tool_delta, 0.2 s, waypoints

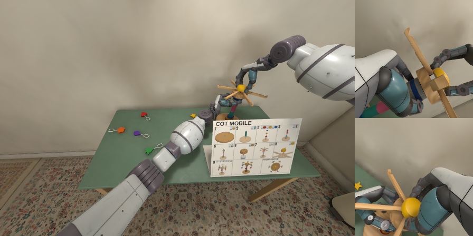R 389 346 635, -1 100 -1, -19 0 98, 45, tips 21 25 153, 33 92 154, 9 90 154. L 376 429 634, 99 -14 5, 5 0 -100, 30, tips 21 -24 153, 21 -93 155, 9 -56 78. Base. Head -2 43. Camera 644, 0 69 73, 100 0 0

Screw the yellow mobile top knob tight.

R501501500499500546485t502505499i500497500m500500500 L500501501500500500485t500493499i501511498m500500500 B500500500
